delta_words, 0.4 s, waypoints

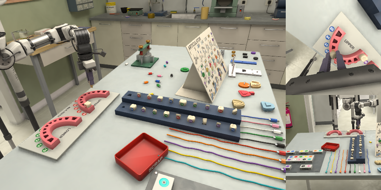R -284 429 866, -1 100 1, 55 1 -83, 18. Base. Camera 531, -3 52 86, 100 5 0

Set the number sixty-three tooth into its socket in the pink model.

R right 0 cw 20 close 18
